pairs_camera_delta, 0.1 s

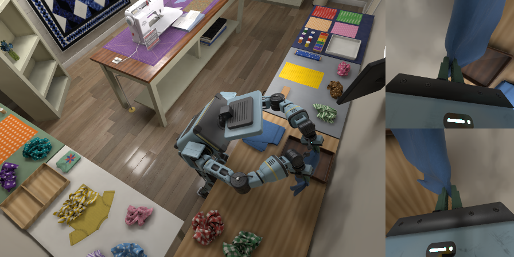R 648 289 1236, 57 67 49, 65 0 -76, 9. L 764 135 1335, 56 67 48, -64 -1 76, 8. Base. Camera 1576, -8 -56 -82

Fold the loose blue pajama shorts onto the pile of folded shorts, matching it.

R: position x=+0 y=-1 z=+0 rotation rx=-0.1 ry=+0.1 rz=+0.0 grip=-3 | L: position x=+0 y=-1 z=+0 rotation rx=+0.1 ry=+0.1 rz=-0.1 grip=-2 | base forward=-25 left=+33 turn_left=+0.0
